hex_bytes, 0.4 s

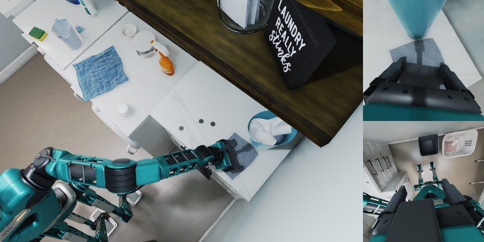R -440 578 -225, 0 100 0, -65 0 -76, 94. L 102 1000 191, 60 79 15, 25 0 -97, 94. Camera 1030, -11 94 33, 99 12 0

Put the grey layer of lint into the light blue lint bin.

8008008008008008000007E9802826800800800000
